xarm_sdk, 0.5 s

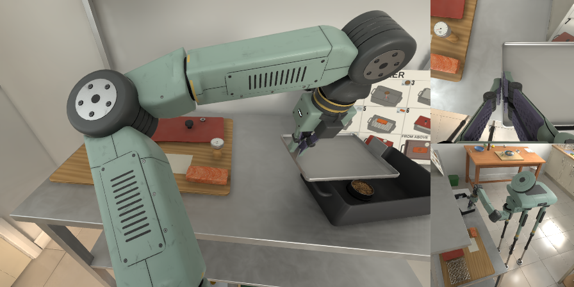R 621 -147 168, 33 8 -94, 19 -98 -1, 3. Base. Head 6 38. Camera 242 9 457, 78 8 -62, 11 -99 0
arm.set_servo_cartesian([620.8, -146.9, 168.0, -179.2, -19.9, 10.6])
arm.set_gripper_position(19)
base.move(0.0, 0.0, 0.0)
head.move(6.1, 38.1)

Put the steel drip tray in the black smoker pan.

arm.set_servo_cartesian([607.4, -250.6, 149.8, -180.0, -20.1, 13.2])
arm.set_gripper_position(2)
base.move(0.0, 0.1, 0.0)
